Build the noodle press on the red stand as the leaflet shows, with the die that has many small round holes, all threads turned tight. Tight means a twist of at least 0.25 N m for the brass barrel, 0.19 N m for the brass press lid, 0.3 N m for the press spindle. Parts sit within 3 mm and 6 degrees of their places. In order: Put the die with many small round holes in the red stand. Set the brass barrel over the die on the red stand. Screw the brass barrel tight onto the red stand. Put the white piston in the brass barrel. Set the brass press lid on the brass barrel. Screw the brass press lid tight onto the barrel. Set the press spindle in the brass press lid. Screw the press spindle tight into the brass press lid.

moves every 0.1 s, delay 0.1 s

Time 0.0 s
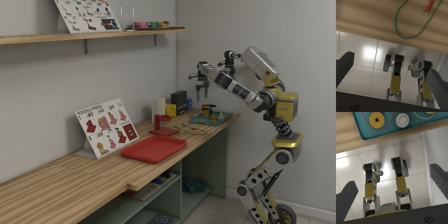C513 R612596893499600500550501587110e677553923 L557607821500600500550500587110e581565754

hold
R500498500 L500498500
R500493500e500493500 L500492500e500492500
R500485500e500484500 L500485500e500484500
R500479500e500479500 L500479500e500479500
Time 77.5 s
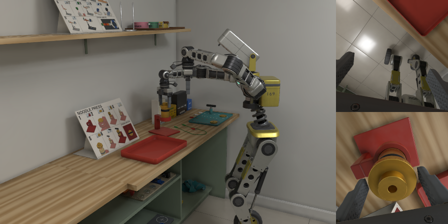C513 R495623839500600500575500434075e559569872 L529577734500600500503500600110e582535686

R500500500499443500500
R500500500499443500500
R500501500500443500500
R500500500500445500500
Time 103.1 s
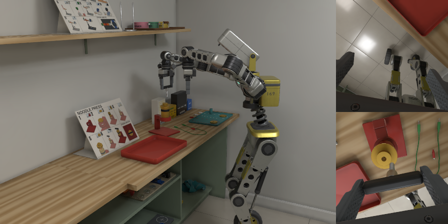C513 R498592841501600500567499574083e561556872 L529577734500600500503500600110e582535686

R496518496
R499511500
hold
R500500500
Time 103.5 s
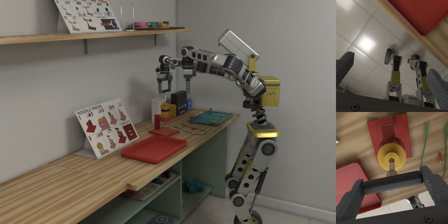C513 R496598839500600500565500576083e559559869 L529577734500600500503500600110e582535686

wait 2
R499501501
R499503502
R499505502
R500506501
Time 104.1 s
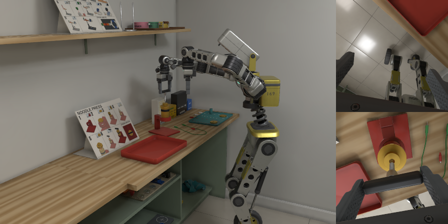C513 R495599839500600500565500576083e559559869 L529577734500600500503500600110e582535686

R500506500
R500506500
R500506500
R500505500
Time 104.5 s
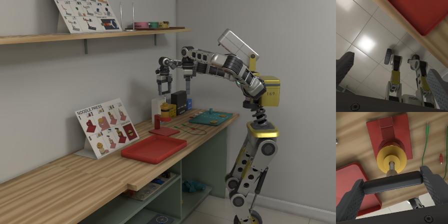C513 R495601839500600500565500576083e559560870 L529577734500600500503500600110e582535686

R500503500
hold
hold
hold
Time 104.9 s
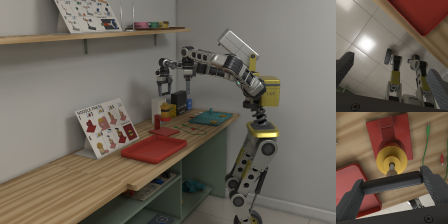C513 R495603839500600500565500576083e559561870 L529577734500600500503500600110e582535686

R500507500
R500514500
R500516501
R500511501
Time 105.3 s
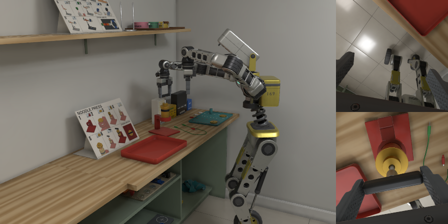C513 R495607839500600500565500576083e559563871 L529577734500600500503500600110e582535686

R500506500
hold
hold
R500501500500511500500
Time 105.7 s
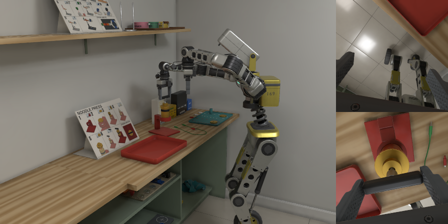C513 R495609839500600500565500576083e559564871 L529577734500600500503500600110e582535686

R500501500500523500500
R500501500500535500500
R500501500500543500500
R500501500500547500500
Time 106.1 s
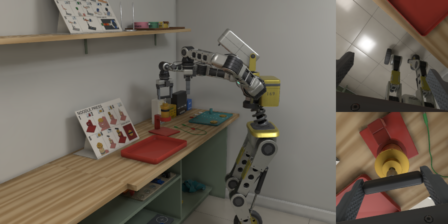C513 R495609839500600500589500545083e559564871 L529577734500600500503500600110e582535686

R500501500501548500500
R500501500501548500500
R500501500501548500500
R500501500501548500500
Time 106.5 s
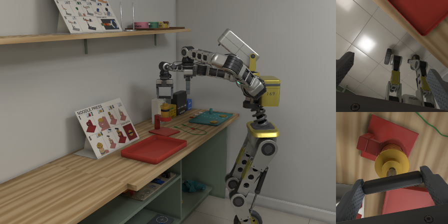C513 R495609839500600500597500477083e559564871 L529577734500600500503500600110e582535686

R500501500501546500500
R499501500501535500500
R499501500501522500527
R499501500501511500500
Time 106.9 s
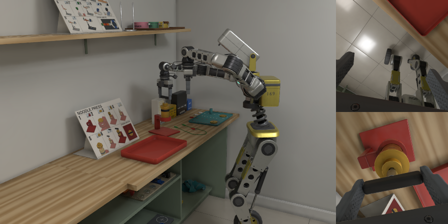C513 R496609839500600500568500427083e559564872 L529577734500600500503500600110e582535686

hold
hold
R501499500500500500500
hold
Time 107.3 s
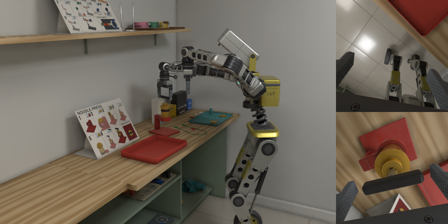C513 R495609839500600500564500423110e559564871 L529577734500600500503500600110e582535686

hold
hold
R505500504e503496507
R513500507
R524500507
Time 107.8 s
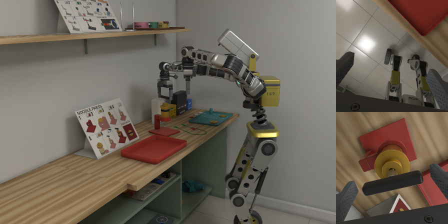C513 R496609840500600500564500423110e560563873 L529577734500600500503500600110e582535686

R532500502
R534500488
R532500474
R520500464
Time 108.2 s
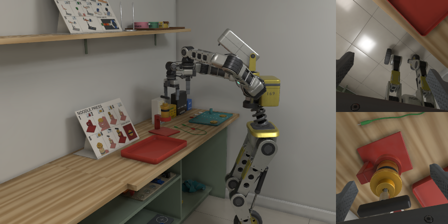C513 R508609840499600500564500423110e565563883 L529577734500600500503500600110e582535686

R507500462
R494501464
R484501470
R474501480
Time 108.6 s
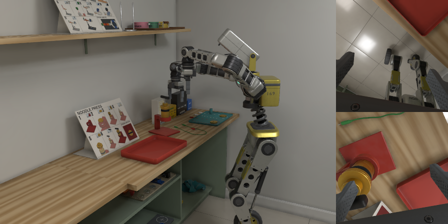C513 R513609824500600500563500423110e561563877 L529577734500600500503500600110e582535686

R469501491
R469501505
R472501517
R482500527
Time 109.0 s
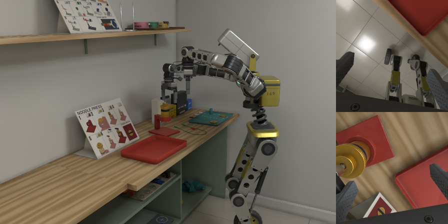C513 R501609820501600500563500423110e557563865 L529577734500600500503500600110e582534686

R493500533
R508501533
R520501528
R529500517
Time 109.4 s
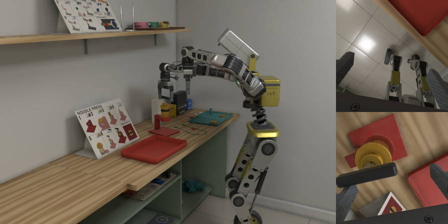C513 R498610832500600500564500423110e558563870 L529577734500600500503500600110e582535686

R533500503
R531500488
R524500478
R512500470
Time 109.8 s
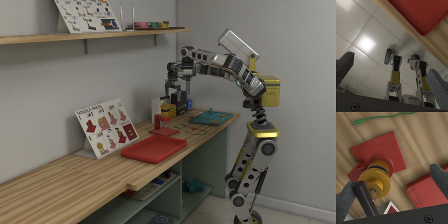C513 R511610833499600500564500423110e564564881 L529577734500600500503500600110e582535686

R500500466
R486501469
R476501477
R470501490
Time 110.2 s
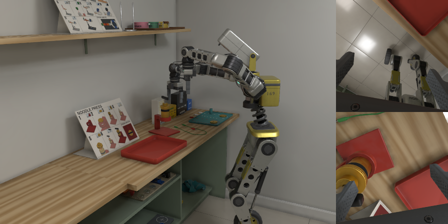C513 R511610822500600500563500423110e560563874 L529577734500600500503500600110e582535686

R468501503
R472501517
R480501527
R493501533
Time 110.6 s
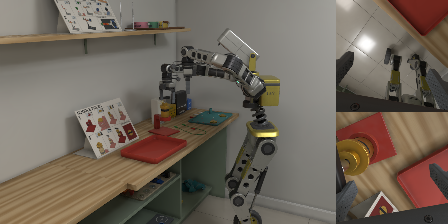C513 R499610822501600500563500423109e556564864 L529577734500600500503500600110e582534686

R506501534
R519500527
R528500518e516497534
R532500504
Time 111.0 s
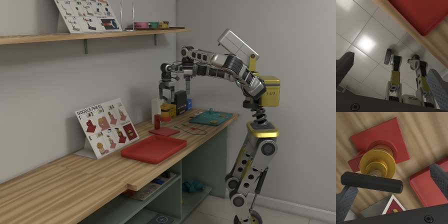C513 R500611834500600500564500423110e560564873 L529577734500600500503500600110e582535686

R532500491
R524500478
R514501470
R501501466
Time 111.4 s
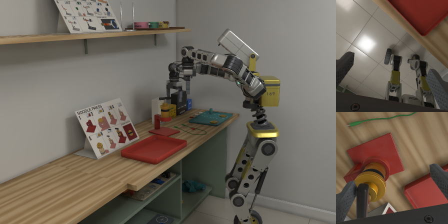C513 R512611832499600500563501423110e564563881 L529577734500600500503500600110e582535686

R489501468
R477501477
R469501488
R468500503
